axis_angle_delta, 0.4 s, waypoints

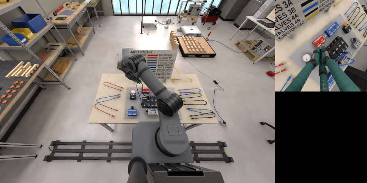R 617 146 216, 14 -49 -86, 0 -87 49, 7. Base. Head 0 57. Camera 9 169 971, 54 0 -84, 0 -100 0

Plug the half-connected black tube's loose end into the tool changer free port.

position: 6.9 0.2 -11.5; rotation: 0.01 -0.01 1.00 16.1; gripper: 0.0
base: 0.0 0.0 0.0
